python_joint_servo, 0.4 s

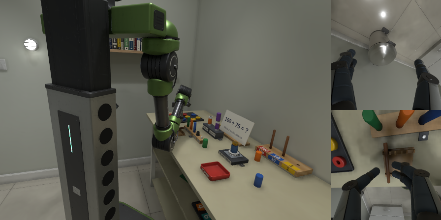R joints -6 8 123 26 -93 150, 515 -117 861, 7 5 -100, -69 -72 -8, 26, tips 0 -22 145, 12 21 146, -12 21 146. L joints 32 29 52 -46 -109 -46, 442 585 643, -15 25 -96, -95 23 21, 126, tips 0 75 145, 12 -74 147, -12 -74 147. Torso joints 506. Base. Camera -537 -591 1292, 84 46 -30, 49 -87 5
right.servo_j([-0.112, 0.138, 2.153, 0.456, -1.628, 2.626])
right.gripper.move(0.026)
right.move_thumb(0.000, -0.022, 0.145)
right.move_index(0.012, 0.021, 0.146)
right.move_middle(-0.012, 0.021, 0.146)
left.servo_j([0.562, 0.502, 0.900, -0.797, -1.900, -0.812])
left.gripper.move(0.126)
left.move_thumb(0.000, 0.075, 0.145)
left.move_index(0.012, -0.074, 0.147)
left.move_middle(-0.012, -0.074, 0.147)
torso.move(0.506)
base.move(0.000, 0.000, 0.000)

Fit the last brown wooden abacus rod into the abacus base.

right.servo_j([-0.113, 0.133, 2.136, 0.461, -1.612, 2.624])
left.servo_j([0.562, 0.502, 0.899, -0.797, -1.900, -0.811])
